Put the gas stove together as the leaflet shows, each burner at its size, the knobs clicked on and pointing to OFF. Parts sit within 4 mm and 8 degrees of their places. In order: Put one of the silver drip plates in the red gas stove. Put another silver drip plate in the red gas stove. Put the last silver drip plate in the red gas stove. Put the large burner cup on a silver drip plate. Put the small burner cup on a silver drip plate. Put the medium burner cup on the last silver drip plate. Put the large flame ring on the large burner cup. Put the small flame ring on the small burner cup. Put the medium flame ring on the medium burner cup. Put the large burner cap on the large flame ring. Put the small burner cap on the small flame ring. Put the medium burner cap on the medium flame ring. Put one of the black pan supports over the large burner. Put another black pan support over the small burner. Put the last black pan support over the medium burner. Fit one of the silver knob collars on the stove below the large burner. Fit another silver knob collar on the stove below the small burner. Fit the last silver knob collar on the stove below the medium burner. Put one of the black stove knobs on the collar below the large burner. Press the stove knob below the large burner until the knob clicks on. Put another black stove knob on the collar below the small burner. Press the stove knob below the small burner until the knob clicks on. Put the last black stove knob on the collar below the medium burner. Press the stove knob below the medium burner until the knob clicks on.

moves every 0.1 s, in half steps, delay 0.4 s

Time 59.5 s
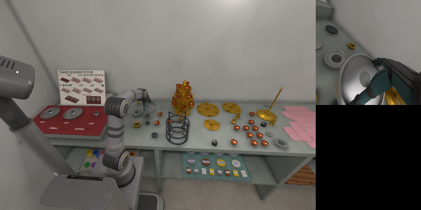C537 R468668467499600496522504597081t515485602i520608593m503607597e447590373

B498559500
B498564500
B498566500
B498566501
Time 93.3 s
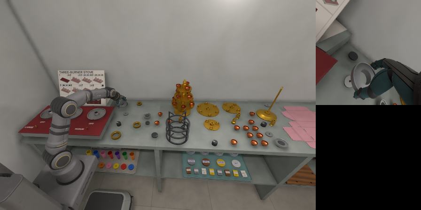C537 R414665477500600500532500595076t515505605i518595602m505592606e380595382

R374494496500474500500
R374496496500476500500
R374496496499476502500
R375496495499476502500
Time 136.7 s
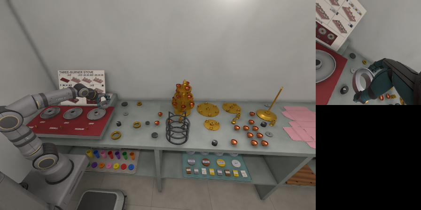C537 R396639445503600506547493588064t513501605i518577606m503578605e339585355

hold
hold
hold
R492504507
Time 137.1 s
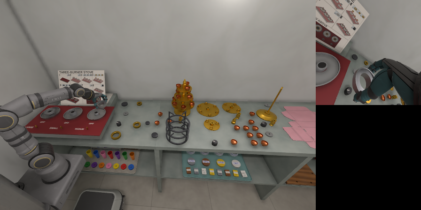C537 R393639445503600506547493588064t513501605i518577606m503578605e337585355

R481510515
R461520531
R443530544
R426544557498500499500
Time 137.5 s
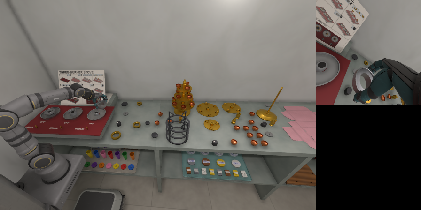C537 R393639445503600506547493588064t513501605i518577606m503578605e337585355

R416554564
R416564564
R423570557501500498500
R440572545
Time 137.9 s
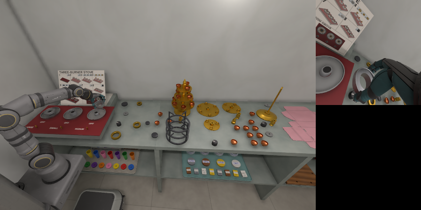C537 R385643451503600506547493588064t513501605i518577606m503578605e337585356

R454570533500500500500
R473560519
R487548510
R496530505
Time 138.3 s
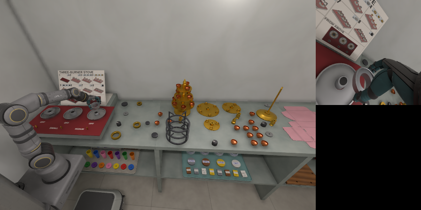C537 R371655461505600505547493588064t513501605i518577606m503578605e341585361

R502516501
hold
hold
hold
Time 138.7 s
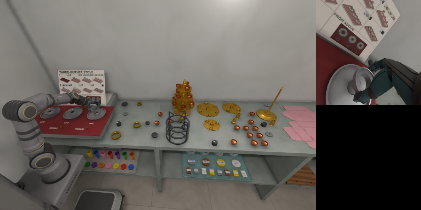C537 R366665465504600505546494588064t513501605i518577606m503578605e346586367

hold
hold
R500498500
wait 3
R502502501
R502506501500500497500
R502510501
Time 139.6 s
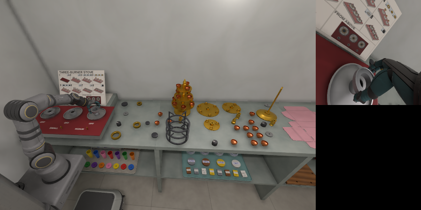C537 R366666465504600505547494588064t513501605i518577606m503578605e347587368

R502510501
R502512501
R502512501
R502512501
R503512500t499513500
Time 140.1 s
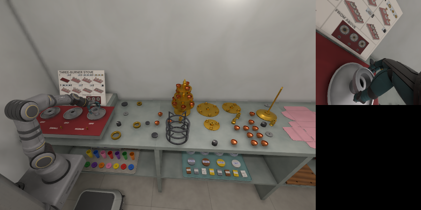C537 R366668465505600505547493588064t513501605i518577606m503578605e347587369

R501512498
R500512500
R500512500
R502512501
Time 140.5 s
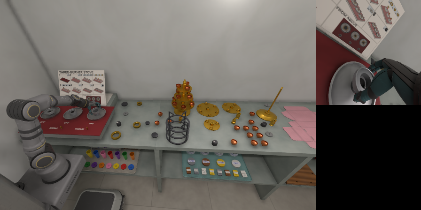C537 R366670465505600505546493588064t513501605i518577606m503578605e348587370

R502512501
R502508501
R502506501
hold
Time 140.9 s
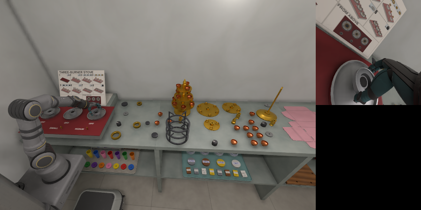C537 R366672465505600505546493588064t512500605i518577606m503578605e349587371

hold
Rt501513501
hold
hold
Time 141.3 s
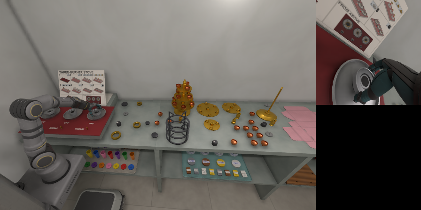C537 R366674465505600505546493588064t512500605i518576606m503577605e349588371

R500502500t501507501i500496501m500498500
Rt499500500i500501500m500501500
Rt500499500
Rt500498500i500501500m500502500
R502498501t500498500i500502500m500502500
R502496501t500498500i500503500m500503500
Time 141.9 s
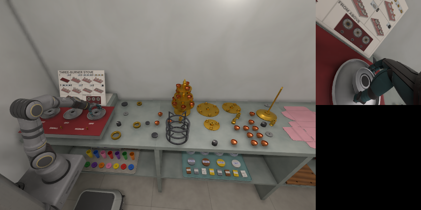C537 R366674465505600505546493588065t512500605i518577606m503578605e350588372

R502486501t500493499i500509499m500509500
R503476500t501493499i500509499m500509500
R512464491t501494499i500507499
R526458477500498500500i500503499
R548466454499496502500
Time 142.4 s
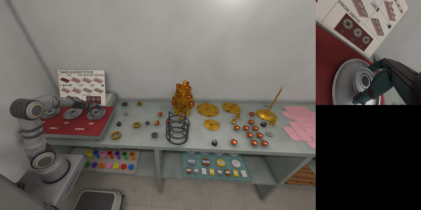C537 R366674465505600505546493588070t512497605i518580606m503580605e349588372

R568480434498494503500m501501500
R587494420498494503500
R594504414499492502500
R596510412500492503500
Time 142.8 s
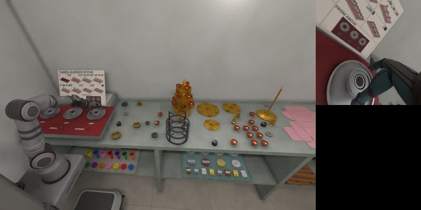C537 R368668463505600505546493588081t513490603i518589604m503589605e347587368

R596516412500492503500
R593526415499492502500
R589538417497490500500
R580550425497490500500
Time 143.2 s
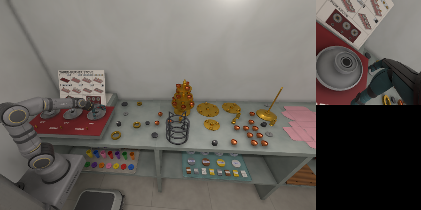C537 R384667448504600504543495590081t513490603i518587605m504590605e341585359

R569558437499492502500
R552566452499494502500
R538570467
R523564480
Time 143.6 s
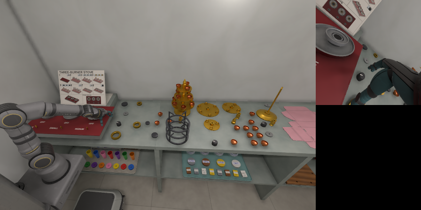C537 R398671434502600504539496592081t513490603i518587605m504590605e344585359

R513550490498498499500
R504532498
R500516500
hold
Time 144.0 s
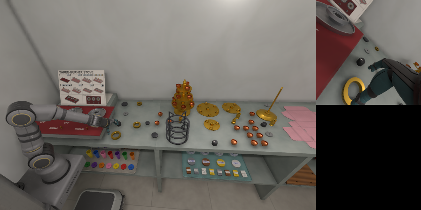C537 R409682425500600503535497594081t513490603i518586605m504590605e353587363

hold
hold
hold
R500508503
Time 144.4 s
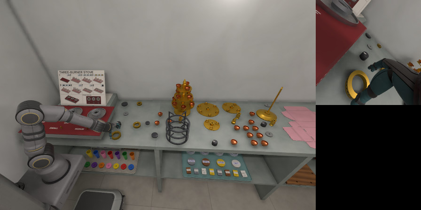C537 R410689423501600503534497594081t513490603i518586605m504590605e358588365

R500516503
R500526503
R502528501
R500524500
R500516500
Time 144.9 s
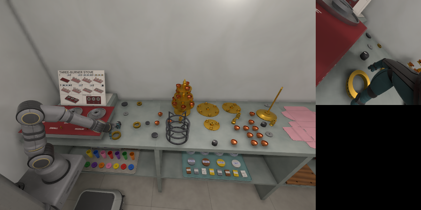C537 R410690423501600503534497594081t513490603i518586605m504590605e358588365

R499510502e510502497
hold
hold
hold
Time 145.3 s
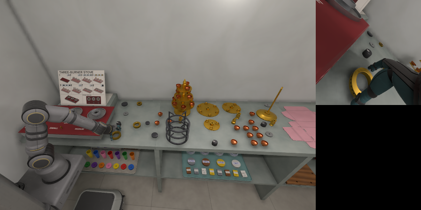C537 R410694423501600503534497594081t513490603i518586605m504590605e361589367

hold
Rt500504501i500496500m500495500
Ri500496500
Ri500497500
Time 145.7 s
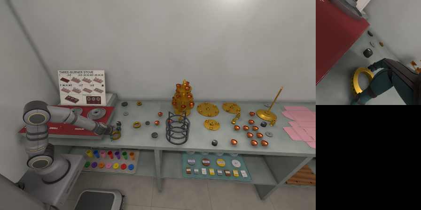C537 R410695423501600503534497594081t513490603i518586605m504590605e362590367

Rt500506501i500505499m500496500
Rt500506500m500496500
Rm500495500
Rt500499500m500495500
Rm500495500
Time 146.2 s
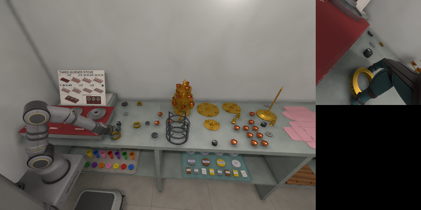C537 R410695424501600503534497594077t513493604i518580607m504585605e362590367

Rt499500500m499500500
Rt500508501i500498501m500499500
Rt500514501i500495501m500498500
Rt501517501i500493502m500496500
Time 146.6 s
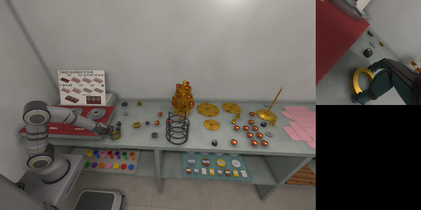C537 R410695423501600503534497594073t513497604i518585606m504580605e362590367

Rt500514500i500494501m500494500
Rm500493500
hold
hold
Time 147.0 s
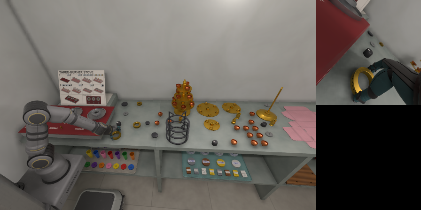C537 R410695423501600503534497594068t513500605i518582606m503581605e362590367

hold
R500486500
R500470500
R495444504
R486422505
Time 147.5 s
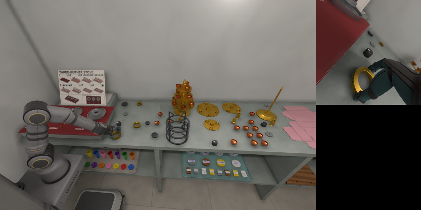C537 R410695423501600503534497594067t513501605i518582606m503581605e362590367

R474412510499496502500
R462412514499494502500
R447420520500490500500
R433426524500488500500
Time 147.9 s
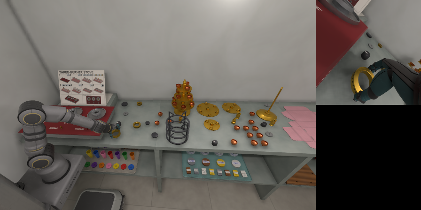C537 R409687424501600503534497594067t513501605i518582606m503581605e356587364

R417436532500486500500
R404444537499482502500
R391456540499480502500
R384464542500478500500
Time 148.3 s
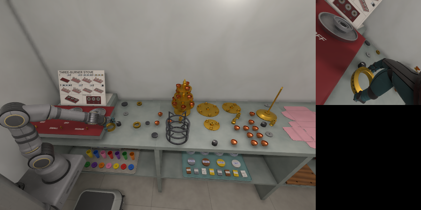C537 R402674426501600503530497595067t513501605i518582606m503581605e347585359

R380474544500478500500
R377480544502478501500e465506483
R376488546500480503500
R376492546500480503500
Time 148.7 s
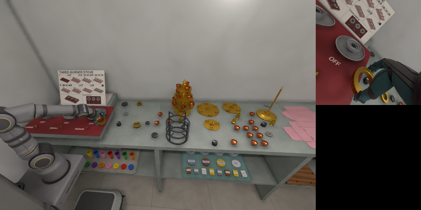C537 R385664433500600502520498598067t513501605i518582606m503581605e336585353

R376494546500478500500
R376492546500478500500
R376492546502478501500
R376494546500478503500
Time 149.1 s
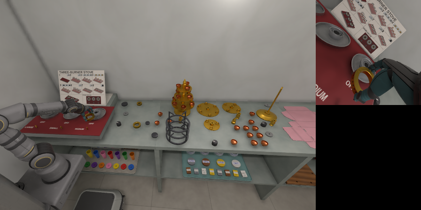C537 R362661440500600502507498600067t513501605i518582606m503581605e329586349

R376494546500478503500
R376494546500478500500t499512500e514498538
R379494546500478500500
R381496542499480502500
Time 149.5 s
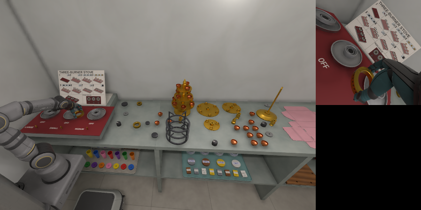C537 R340660448500600502493498600067t513501605i518582606m503581605e329586350

R394492539500482503500
R409490536503484502500
R420490535505486504500
R414496537502486501500
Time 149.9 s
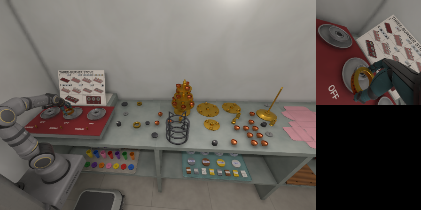C537 R317660456500600501479499598067t512501605i518582606m503581605e331586356

R397500542502484501500
R383504544500484500500
R379508543500486500500
R388514540500488500500
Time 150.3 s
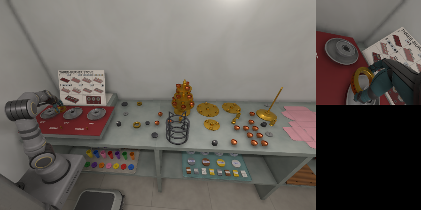C537 R300659462499600502470498595067t512501605i518582606m503581605e345587369

R403520534
R429524526
R455526516
R478520509
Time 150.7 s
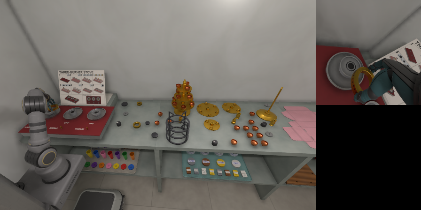C537 R280660470499600501461498592067t512501605i518582606m503581605e344593387

R493512502
R500504500502498501500
hold
hold
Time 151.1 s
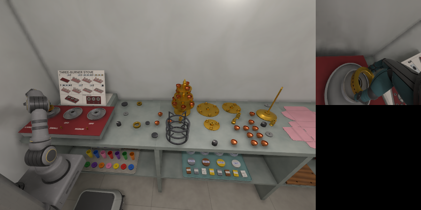C537 R267665474499600501459498591067t512501605i518582606m503581605e337601397

hold
hold
hold
hold
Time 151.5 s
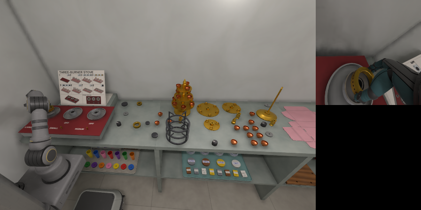C537 R266666474498600502458498591067t512501605i518582606m503581605e336602398

R501498496503500500500
R502500491504500498500
R502502491
R502504494
R502506497
R503506500
R503506500
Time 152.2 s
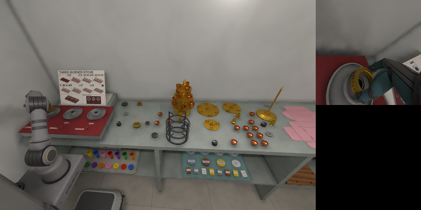C537 R266667474499600503458497591067t512501605i518582606m503581605e336601397

R503508500t501512501
R501506498
R500504500
R502502501
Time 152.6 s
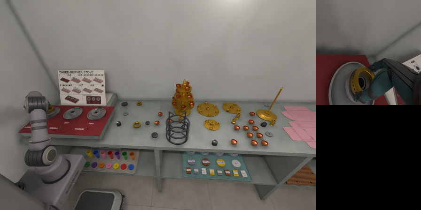C537 R267668473499600504458496591067t512501605i518582606m503581605e335600397

hold
R503500500
hold
hold
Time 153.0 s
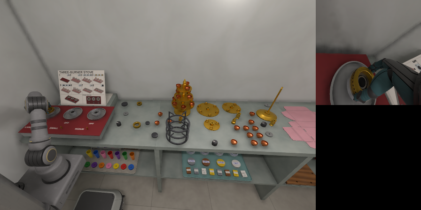C537 R266670473499600504458496591067t513501605i518582606m503581605e335601397

Rt500511500
R503502500t500505500i500498500m500497500
R503500500t500499500i500501500m500501500
hold
Rt500498500i500502500m500502500
R502496501t500498500i500502499m500502500
R502486501t500496500i500503499m500504500
R504476501t500492499i500504498m500505500
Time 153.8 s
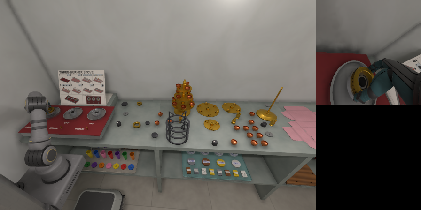C537 R267670473499600503458497591069t513500605i518582606m503581605e335601397

R522466501500504500500i500506498
R543462503499508502500i500504499
R574464506499516504500m500501500
R595470508497522508500
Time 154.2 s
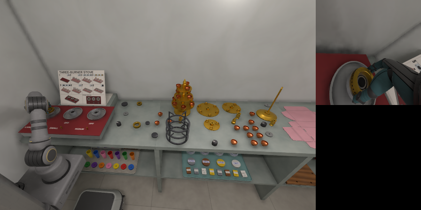C537 R267669473499600503458497591075t513497605i518584606m503585605e335601397

R612478508495528509500e542472459
R617484509495532509500e539476459
R619488509495534509500
R618490510497534510500
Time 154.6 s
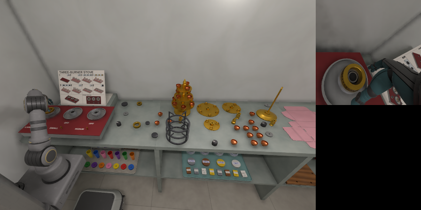C537 R275663474498600503464496593081t513491604i518588605m503588605e338598394

R618492510498532509500
R617496509498532509500
R607496509498526506500
R594498506498520506500
